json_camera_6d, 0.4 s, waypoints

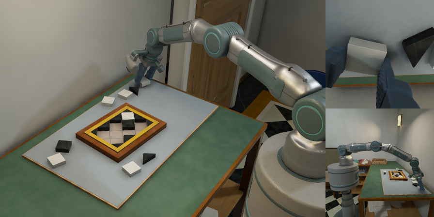R -107 -127 1819, -37 64 67, -75 22 -62, 45. Base. Camera 972, 6 -82 -56
{"arm": {"position": [-0.107, -0.127, 1.819], "rotation": [0.548, 0.734, -0.402, -0.752, 0.220, -0.621], "gripper": 0.045}, "base": [0.000, 0.000, 0.000]}

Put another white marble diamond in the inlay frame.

{"arm": {"position": [-0.102, -0.129, 1.746], "rotation": [0.801, 0.580, -0.147, -0.427, 0.382, -0.820], "gripper": 0.038}, "base": [0.000, 0.000, 0.000]}
